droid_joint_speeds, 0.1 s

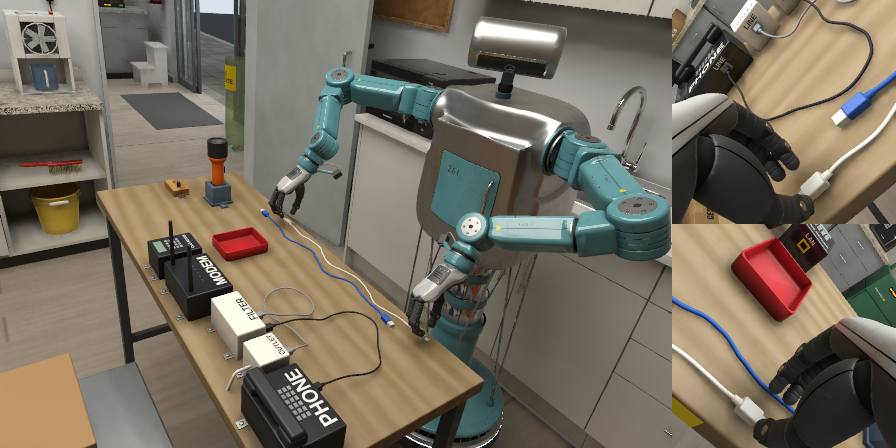R joints 102 68 -121 119 37 -53 72, 482 -333 889, 0 -11 -99, 100 1 0, 25, tips 15 27 124, 21 66 125, 4 67 125. L joints 96 54 -114 122 35 -67 85, 476 241 887, -1 10 -99, -100 -1 1, 24, tips 15 -27 124, 21 -66 126, 4 -67 125. Torso joints 306. Base. Camera 1139 754 1520, -54 -70 -46, -82 57 10

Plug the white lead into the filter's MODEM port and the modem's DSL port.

[-0.21, -0.12, 0.01, -0.11, -0.21, 0.06, 0.19, 0.74, 0.000, 0.000, 0.000, 0.000, 0.000, 0.000, 0.000, 0.000, 0.000, -0.15, -0.07, -0.01, -0.10, -0.14, 0.05, 0.08, 0.75, 0.000, 0.000, 0.000, 0.000, 0.000, 0.000, 0.000, 0.000, 0.000, 0.000, 0.000, 0.000, 0.00]
